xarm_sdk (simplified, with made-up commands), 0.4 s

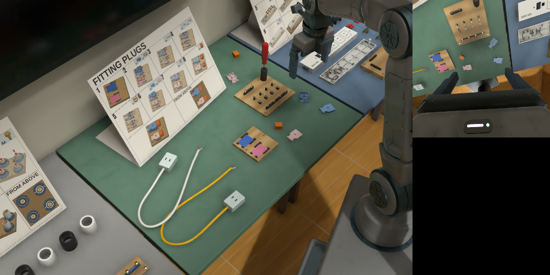R 387 -313 964, -1 0 -100, -49 -87 0, 110. Base. Camera 147 788 1932, 30 -57 -76, -90 -44 -2
arm.set_servo_cartesian([387.3, -313.4, 963.5, 180.0, 0.6, -29.5])
arm.set_gripper_position(850)
base.move(0.0, 0.0, 0.0)

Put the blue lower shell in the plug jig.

arm.set_servo_cartesian([388.6, -317.2, 955.7, 180.0, 0.5, -31.7])
